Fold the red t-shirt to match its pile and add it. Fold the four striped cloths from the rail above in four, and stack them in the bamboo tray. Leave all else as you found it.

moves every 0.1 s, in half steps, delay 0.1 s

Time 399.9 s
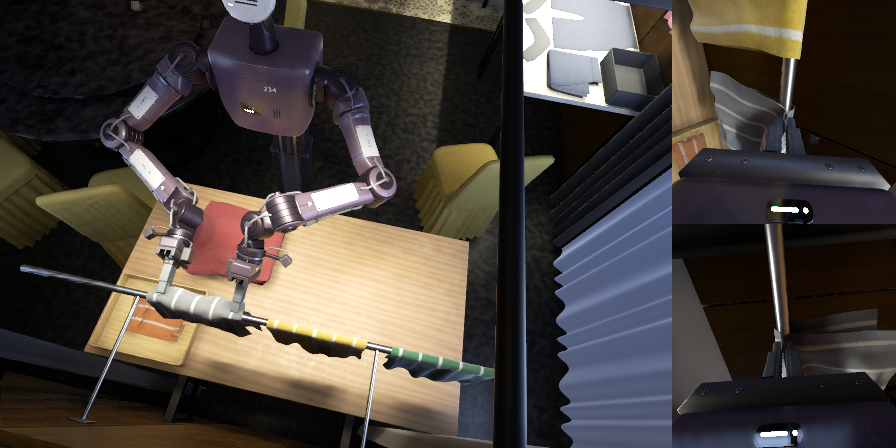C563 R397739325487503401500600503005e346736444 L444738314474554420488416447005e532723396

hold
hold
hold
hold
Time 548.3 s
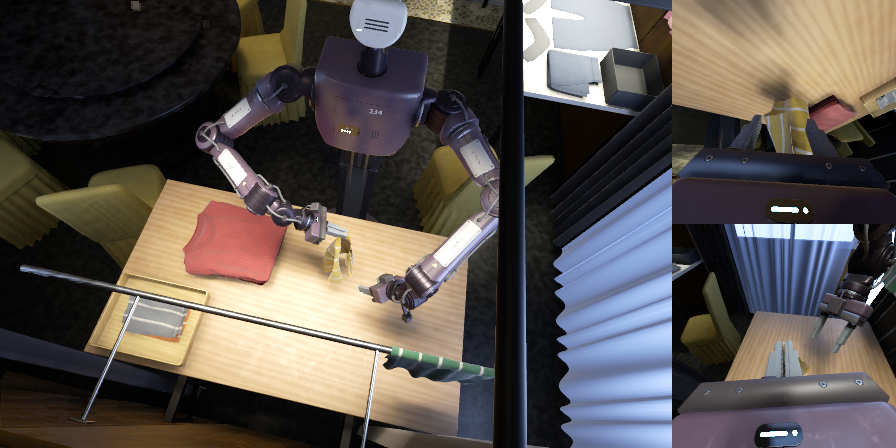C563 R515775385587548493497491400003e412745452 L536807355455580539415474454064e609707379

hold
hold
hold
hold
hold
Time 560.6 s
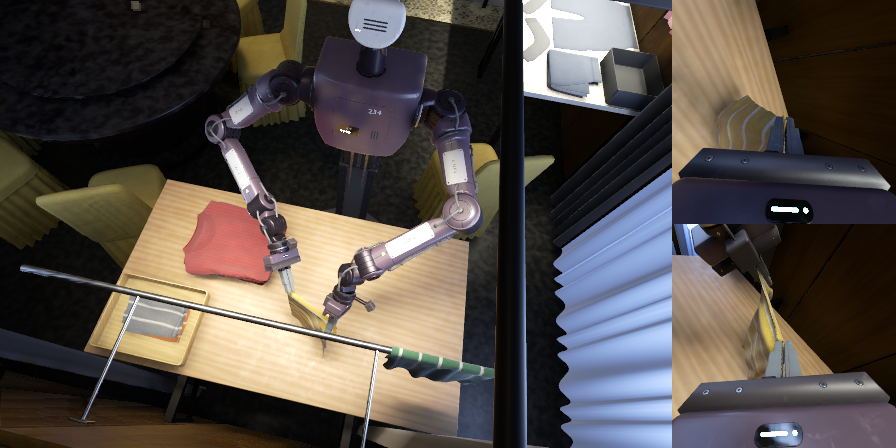C563 R472805348526548416428453450003e415753470 L502809316469570436454430445003e589719376

R526526535506502499500 L533524530503502497500e513502501
R526526535506502499500 L534526534505500497500
R526524537506502499500 L534524534
R529524539506502499500 L536524533503500497500
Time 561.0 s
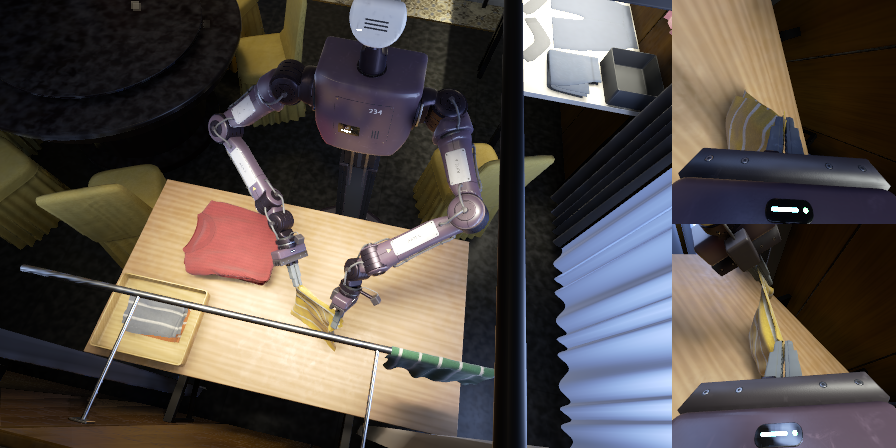C563 R478810354527550418426455449003e416755472 L508815323471573438452433443003e592719376

R529524539 L536524535503500497500
R529526539504502501500e507506505 L537526537505500497500
R529532541506502501500e505504497 L537532537
R532540542506502499500e505504493 L537538537503500497500
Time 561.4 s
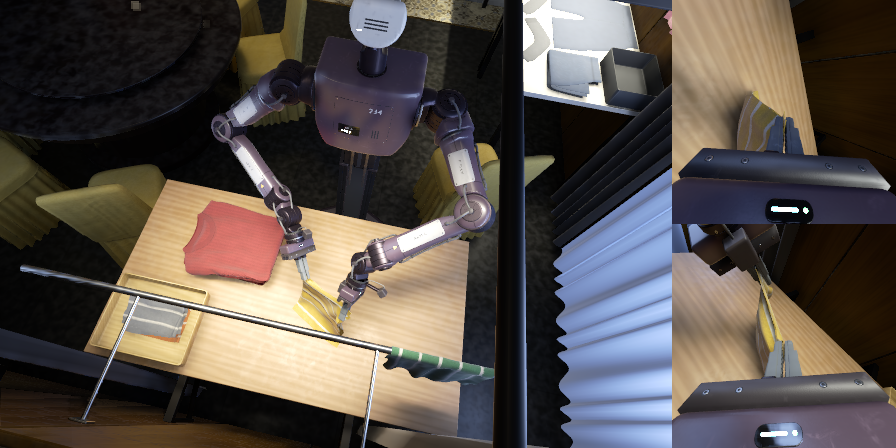C563 R485815362527552419425458448003e418757475 L515820331472575440451435441003e597721377

R530546543506502499500e507508492 L537542539503502497500
R530544543506502501500e511512496 L539544539503500497500
R532544544506502501500e512512491 L539542541503500497500e521526512
R532544544506502501500e512512491 L539542541505502497500e524528515
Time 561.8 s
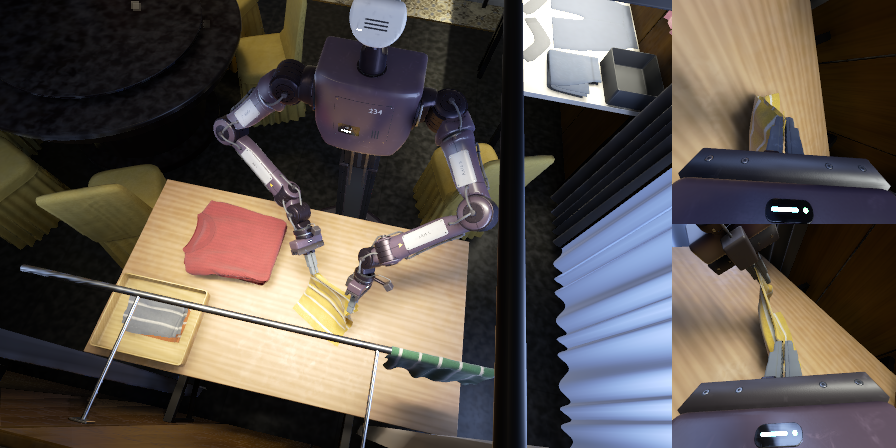C563 R492824370527555421424461448003e420759474 L522829339474577442450438440003e600723379

R532544542506502501500e514512487 L539542539505500497500e522528516
R530546545e512510479 L537542539503500497500e525532519
R530546545504500499500e514512481 L537542541503500497500e527534523
R530546543506502499500e520516490 L537542539503502497500e526532525
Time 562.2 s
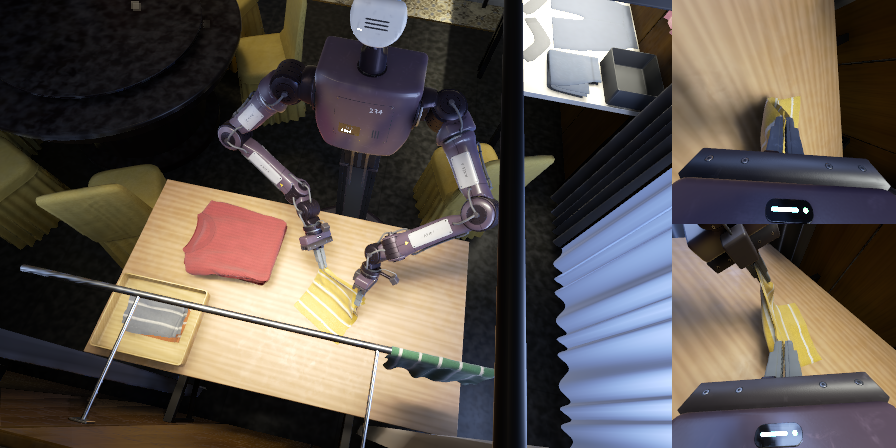C563 R499833379526557422423464447003e423761471 L530838348476579444449441438003e606730382

R530546545506502501500e522516487 L537542539503502497500e521526520
R530546545506502501500e523516485 L537540539503500497500e519526521
R530546543506502501500e523516483 L539540539503500497500e521528524
R530546543506502501500e526518488 L537542539503500497500e517524521
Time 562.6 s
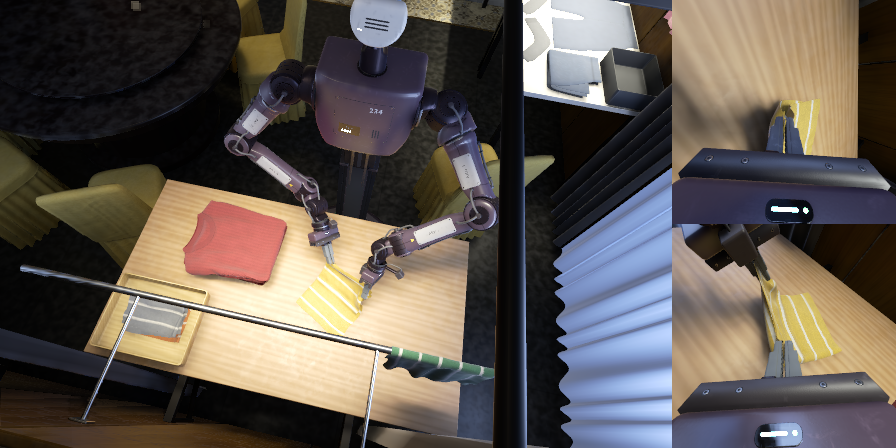C563 R506843388526560424422467447003e427765468 L537847357478581446447444436003e611736387

R530546545506500501500e530520498 L537542539503500497500e518526525
R528546545506500501500e530518496 L537540537503500497500e518524525
R525538540506502501500e526514488 L534530534503500497500
R520530535507504503500e523512493 L529522529503502497500
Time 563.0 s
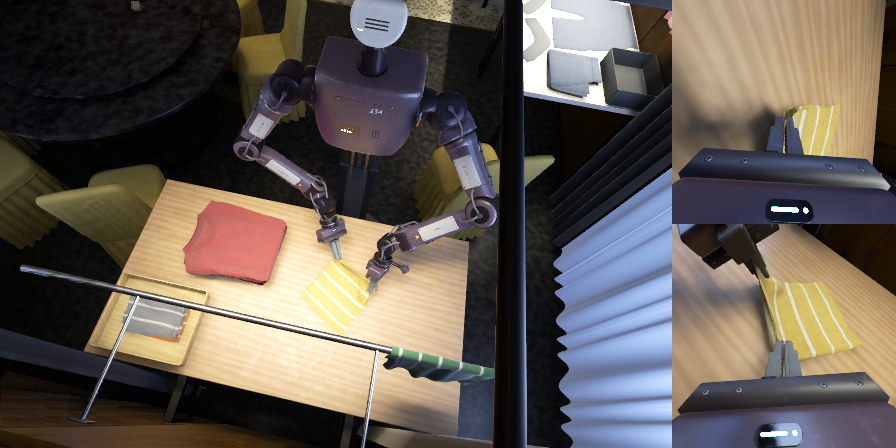C563 R514853396527562426422470446003e434769467 L544857366479583449446447435003e614742393

R517528531509502502500 L526520525503502497500e514510516
R516526529509502502500 L523518524503500497500e519514523
R509516521 L517510515e514510516
hold
